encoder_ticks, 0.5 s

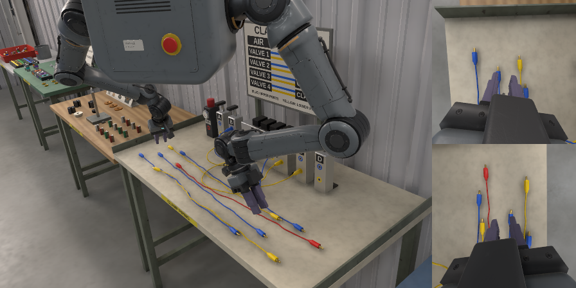R joints -11 36 -71 114 16 -107 172, 66 -190 88, -20 -45 -87, -92 40 0, 25. L joints 35 49 -75 90 -35 -59 141, 462 343 86, 38 33 -86, 65 -76 0, 25. Torso joints 678. Base. Camera -850 -446 774, 83 34 -44, 33 -94 -9
1928,2453,1237,3343,2229,833,4005,25,2442,2602,1189,3073,1651,1371,3649,25,678,0,0,2048

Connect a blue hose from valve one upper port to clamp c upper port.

1884,2408,1274,3257,2423,882,3920,25,2404,2540,1243,2971,1631,1352,3731,25,678,0,0,2048
